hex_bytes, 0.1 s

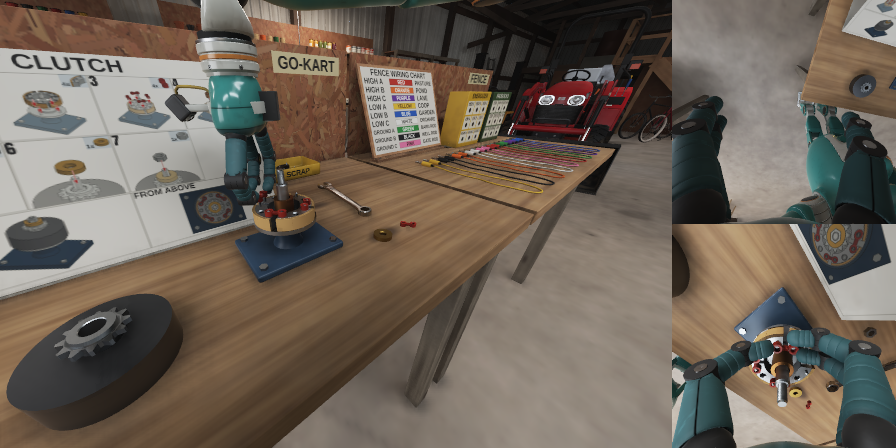R -114 128 301, 1 100 0, -4 0 100, 17, tips 0 -19 130, 12 11 129, -12 20 132. L -489 -214 -111, 0 100 1, 70 0 72, 126, tips 0 75 145, 12 -74 147, -12 -74 147. Base. Head -46 30. Camera 213, 0 50 87, 100 0 0

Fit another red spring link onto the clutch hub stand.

7FE805810800800800FA8800800800800800800800800800800800800800800800000800800800800800800800800800800800800800800
